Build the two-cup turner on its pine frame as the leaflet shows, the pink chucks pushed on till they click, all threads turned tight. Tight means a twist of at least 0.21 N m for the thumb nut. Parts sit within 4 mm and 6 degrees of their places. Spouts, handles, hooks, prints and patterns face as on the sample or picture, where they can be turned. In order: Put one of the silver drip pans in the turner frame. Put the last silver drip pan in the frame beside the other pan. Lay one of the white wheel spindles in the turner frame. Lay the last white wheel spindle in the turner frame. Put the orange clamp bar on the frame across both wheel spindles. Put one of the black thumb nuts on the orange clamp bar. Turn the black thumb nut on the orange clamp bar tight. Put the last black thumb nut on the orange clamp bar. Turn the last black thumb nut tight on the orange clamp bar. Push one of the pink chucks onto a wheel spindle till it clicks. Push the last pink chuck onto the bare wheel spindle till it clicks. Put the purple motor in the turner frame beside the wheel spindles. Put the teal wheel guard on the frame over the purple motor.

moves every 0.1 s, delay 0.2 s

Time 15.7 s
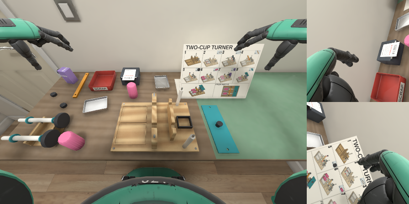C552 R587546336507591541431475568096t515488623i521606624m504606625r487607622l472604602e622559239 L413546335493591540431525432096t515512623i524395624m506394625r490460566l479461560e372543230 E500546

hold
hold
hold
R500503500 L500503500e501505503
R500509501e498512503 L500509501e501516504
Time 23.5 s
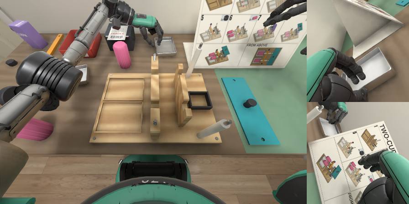C562 R587538318506591541431474568096t515488623i521606624m504606625r487607622l472604602e620562232 L502577371537593503408537492013t515467624i524439625m507439625r490460566l479461560e438550292 E500546

hold
hold
Lt500498500i500502500m500503500
Lt500496500i500504500m500505500
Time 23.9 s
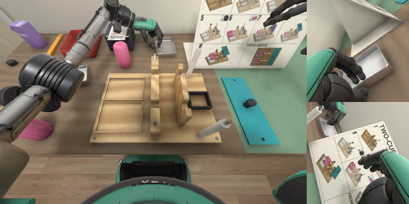C562 R587538318507591541431474568096t515488623i521606624m504606625r487607622l472604602e620562232 L502579371537593503408537492012t515466624i524439625m507439625r490460566l479461560e439550292 E500546

Lt500496500i500505500
Lt500497500i500505500m500505500
Lt500497500i500505500m500505500
Lt500499500i500505500m500505500
Li500501499m499501499
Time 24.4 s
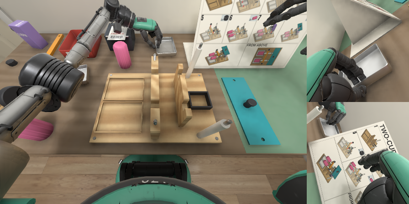C562 R587538318506591541431474568096t515488623i521606624m504606625r487607622l472604602e620562232 L502579371537593503408537492003t515462624i524444625m507444625r490460566l479461560e439550292 E500546

Lt501495498i499502499m499502498r500500499l500500499
Lt501490496i498504498m499504497r500500497l501500497
Lt501489496
Li499506498m500506498r500500497
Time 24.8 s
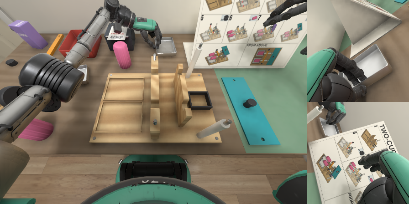C562 R587538318506591541431474568096t515488623i521606624m504606625r487607622l472604602e620562232 L502579371537593503408537492001t515461624i524445625m506445626r490460566l478461560e439550292 E500546

Lt501491497m500506497r500500497l501500497
hold
Lr500500497
Lr500500497l500500498
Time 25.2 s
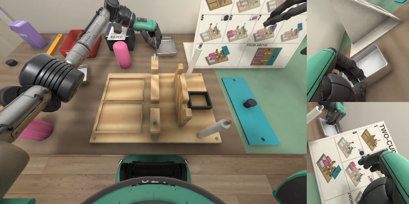C562 R587538318506591541431474568096t515488623i521606624m504606625r487607622l472604602e620562232 L502580371537593503408537492000t515460624i524446625m507446625r490460562l479461556e439551292 E500546

L500499499
L500494499
L499487499r500499498l500499498
L499475497
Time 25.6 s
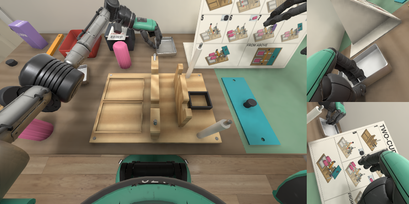C562 R587538318506591541431474568096t515488623i521606624m504606625r487607622l472604602e620562232 L502580371537593503407537492000t515460624i524446625m507446625r490460559l479461553e439551292 E500546

L499466493
L499457489m499505498r499499499l500499499
L499452487e486489501
L499452486
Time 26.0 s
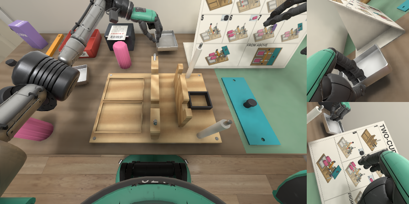C562 R587538318506591541431474568096t515488623i521606624m504606625r487607622l472604602e620562232 L502569369537593503407537492000t515460624i524446625m507446625r491460557l479460552e436549292 E500546

L498459485r500498499l500499500
L499475487
L499490491
hold
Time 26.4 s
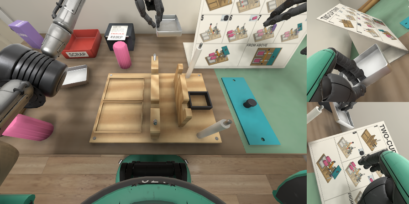C562 R587538318506591541431474568096t515488623i521606624m504606625r487607622l472604602e620562232 L501551364537593503407537492000t515460624i524446625m506446625r490458556l478459551e431545293 E500546

L499500498
hold
hold
R500498499 L500498500
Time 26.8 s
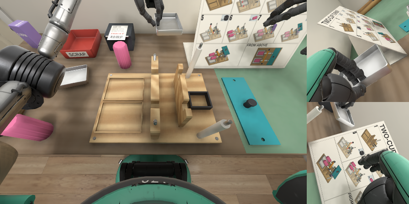C562 R587538318506591541431474568096t515488623i521606624m504606625r487607622l472604602e620562232 L501550362537593503408537492000t515460624i524446625m506446626r490457556l478458551e429546292 E500546

R500494499e500496500 L500493500e504496499
R500487498e499489499 L500485499501500500500e508489497
R500479498501500500500e499480497 L500477498e512480494
R500473497e500473496 L500472497e514474493
